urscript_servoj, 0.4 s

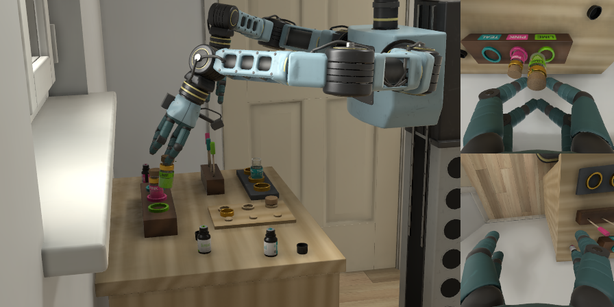R joints 100 58 -82 111 92 -98 -32, 468 -232 202, 17 -1 -99, 9 100 0, 112, tips 19 -66 131, 19 66 131, -19 66 131, -19 -66 131. L joints 99 44 -96 88 74 -68 -43, 640 218 160, 51 0 -86, 0 100 0, 22, tips 19 18 130, 19 -20 131, -19 -5 126, -19 5 126. Torso joints 624. Base. Camera 684 1572 522, -14 -95 -26, -99 15 -3
servoj([1.7366, 1.0164, -1.4228, 1.9457, 1.6098, -1.7149, -0.5560]) # right
rq_move(0) # right
set_thumb([0.019, -0.066, 0.131]) # right
set_index([0.019, 0.066, 0.131]) # right
set_middle([-0.019, 0.066, 0.131]) # right
set_ring([-0.019, -0.066, 0.131]) # right
servoj([1.7336, 0.7730, -1.6787, 1.5370, 1.2971, -1.1939, -0.7434]) # left
rq_move(205) # left
set_thumb([0.019, 0.018, 0.130]) # left
set_index([0.019, -0.020, 0.131]) # left
set_middle([-0.019, -0.005, 0.126]) # left
set_ring([-0.019, 0.005, 0.126]) # left
set_torso([0.624])
set_base([0.000, 0.000, 0.0000])

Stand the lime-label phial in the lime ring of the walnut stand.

servoj([1.6745, 0.7765, -1.6863, 1.4535, 1.2788, -1.1111, -0.8105]) # left
rq_move(239) # left
set_thumb([0.019, -0.003, 0.121]) # left
set_index([0.019, 0.013, 0.114]) # left
set_middle([-0.019, 0.012, 0.115]) # left
set_ring([-0.019, -0.012, 0.115]) # left
set_base([0.000, 0.000, -0.0001])
